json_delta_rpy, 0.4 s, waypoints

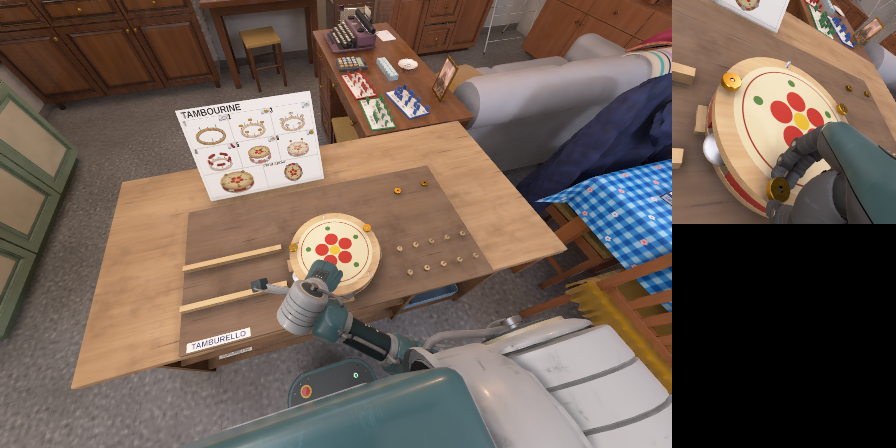R 339 -37 78, 0 1 -100, 84 -54 -1, 17, tips 14 30 124, 23 63 125, 5 61 125, -10 43 56, -22 41 51. Base. Camera 117 -21 722, 52 -14 -84, -27 -96 0

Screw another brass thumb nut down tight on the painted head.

{"arm": {"position": {"x": -0.3, "y": 0.6, "z": -0.2}, "rotation": {"roll": -0.6, "pitch": -0.1, "yaw": -18.5}, "grip": 0.02, "thumb": {"thumb_x": 3.8, "thumb_y": 17.1, "thumb_z": -5.0}, "index": {"index_x": -1.3, "index_y": -9.6, "index_z": -3.1}, "middle": {"middle_x": 0.1, "middle_y": -8.4, "middle_z": -3.1}, "ring": {"ring_x": -0.1, "ring_y": 0.4, "ring_z": -0.1}, "little": {"little_x": 0.4, "little_y": 0.0, "little_z": 0.0}}, "base": {"forward": 0.0, "left": 0.2, "turn_left": 0.0}}
